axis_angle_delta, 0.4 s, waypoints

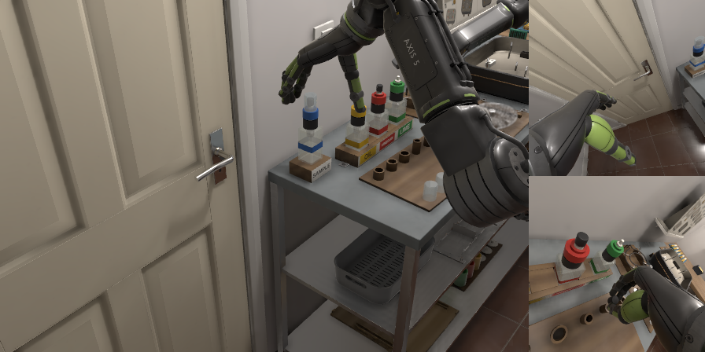R 471 -323 135, -2 1 -100, 42 -91 -1, 11, tips 16 33 124, 24 59 125, 6 59 125, -10 40 59, -21 40 53. L 462 338 442, 0 0 -100, -100 0 0, 96, tips 15 12 123, 21 -106 124, 4 -106 125, -13 -107 122, -28 -104 102. Base. Camera 117 1093 831, 45 -71 -54, -86 -51 -4

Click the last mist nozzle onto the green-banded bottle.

right position: 5.2 -5.2 6.0; rotation: -0.10 -0.21 0.97 1.9; gripper: 0.0; thumb: 0.0 0.9 -0.2; index: -0.1 -0.3 -0.1; middle: 0.0 -0.5 -0.2; ring: 0.0 0.1 -0.1; little: 0.0 0.1 -0.2
left position: 0.0 0.0 0.0; rotation: -0.55 0.83 -0.04 0.1
base: 0.0 0.0 0.0
